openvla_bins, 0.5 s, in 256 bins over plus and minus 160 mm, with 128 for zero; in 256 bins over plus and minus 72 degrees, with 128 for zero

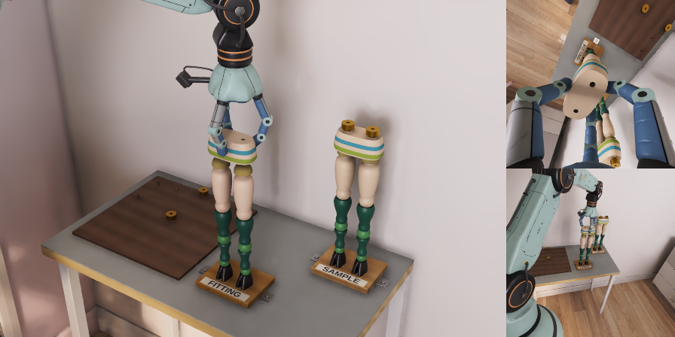R -31 -52 1208, 0 87 50, 57 -41 71, 50, tips 0 -39 147, 25 15 145, -26 16 145. Camera 1620, -1 -87 -50

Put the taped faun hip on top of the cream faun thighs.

128 138 134 128 128 128 64 128 116 132 129 137 130 126 137 130
